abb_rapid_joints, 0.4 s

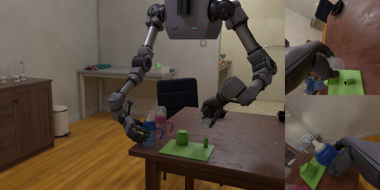R joints 30 -7 31 78 -65 -38, 471 59 62, -40 85 -34, 91 43 0, 52, tips 15 14 124, 24 81 126, 5 82 125, -14 81 122, -34 75 109. L joints -12 33 89 -107 92 35, 290 268 104, 28 -25 -93, 68 73 1, 45, tips 14 -16 124, 23 -75 125, 5 -76 125, -12 -41 57, -27 -38 53. Torso joints 638. Base. Camera 1422 814 475, -75 -63 -19, -64 77 0
T_ROB_R: MoveAbsJ [29.5,-7.0,30.6,78.2,-64.7,-37.7], vmax, fine, tool0;
T_ROB_R: g_MoveTo 52.5;
T_ROB_R: Set_thumb [15.4,13.8,124.2];
T_ROB_R: Set_index [23.6,80.8,125.5];
T_ROB_R: Set_middle [5.0,81.6,124.9];
T_ROB_R: Set_ring [-13.8,80.5,121.6];
T_ROB_R: Set_little [-34.0,75.4,109.4];
T_ROB_L: MoveAbsJ [-11.6,33.3,89.0,-106.8,91.7,35.0], vmax, fine, tool0;
T_ROB_L: g_MoveTo 44.5;
T_ROB_L: Set_thumb [14.3,-16.0,124.4];
T_ROB_L: Set_index [23.1,-75.4,125.2];
T_ROB_L: Set_middle [5.0,-75.7,125.2];
T_ROB_L: Set_ring [-11.6,-41.1,57.5];
T_ROB_L: Set_little [-27.3,-38.3,52.7];
Set_torso [638.2];
Set_base [0.0,0.0,0.0];

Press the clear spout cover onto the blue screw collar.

T_ROB_R: MoveAbsJ [29.5,-7.0,30.7,78.2,-64.7,-37.6], vmax, fine, tool0;
T_ROB_R: g_MoveTo 37.7;
T_ROB_R: Set_thumb [18.1,42.8,118.2];
T_ROB_R: Set_index [24.5,65.7,123.5];
T_ROB_R: Set_middle [5.0,72.3,123.5];
T_ROB_R: Set_ring [-16.8,77.6,120.8];
T_ROB_R: Set_little [-34.3,75.7,109.4];
T_ROB_L: MoveAbsJ [-2.9,24.5,94.3,-113.5,96.5,50.1], vmax, fine, tool0;
T_ROB_L: g_MoveTo 29.8;
T_ROB_L: Set_thumb [19.3,-58.0,109.4];
T_ROB_L: Set_index [21.2,-54.6,120.3];
T_ROB_L: Set_middle [5.0,-52.7,117.2];
T_ROB_L: Set_ring [-11.5,-41.5,56.6];
T_ROB_L: Set_little [-27.3,-39.1,51.0];
